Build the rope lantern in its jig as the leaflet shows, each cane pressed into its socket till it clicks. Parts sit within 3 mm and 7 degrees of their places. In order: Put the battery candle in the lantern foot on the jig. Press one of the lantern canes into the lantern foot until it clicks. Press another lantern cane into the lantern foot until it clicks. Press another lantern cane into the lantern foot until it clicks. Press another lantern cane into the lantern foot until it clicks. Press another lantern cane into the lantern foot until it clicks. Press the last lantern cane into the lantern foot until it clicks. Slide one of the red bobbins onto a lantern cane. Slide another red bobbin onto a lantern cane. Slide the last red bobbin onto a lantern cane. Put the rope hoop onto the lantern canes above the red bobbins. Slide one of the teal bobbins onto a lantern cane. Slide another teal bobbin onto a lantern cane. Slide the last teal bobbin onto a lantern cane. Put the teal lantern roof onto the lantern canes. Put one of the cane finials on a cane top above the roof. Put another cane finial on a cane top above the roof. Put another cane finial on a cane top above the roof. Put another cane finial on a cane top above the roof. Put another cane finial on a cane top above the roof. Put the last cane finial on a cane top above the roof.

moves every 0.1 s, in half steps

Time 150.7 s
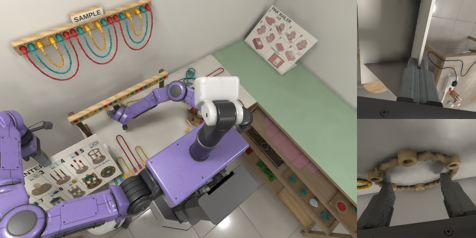C563 R430772397461572557418500443067e521684375 L392701294525589462550455426003e420645242

hold
hold
R501500502500498500523
hold
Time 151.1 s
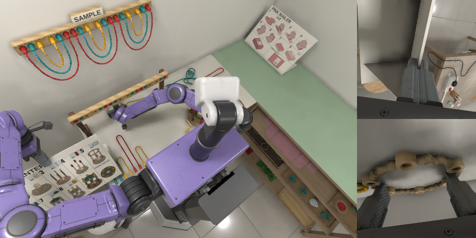C563 R429773398460572557418500443084e521687374 L392701294525589463550455426003e420645242

R501498502
hold
hold
R502498499
R501496497
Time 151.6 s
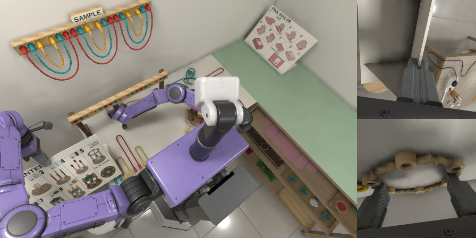C563 R429773398460572557418500443084e521687374 L392701294525589463550455426003e420645242

R506490493
R513480482e506480515
R526466462e508460522
R544456441e512440527
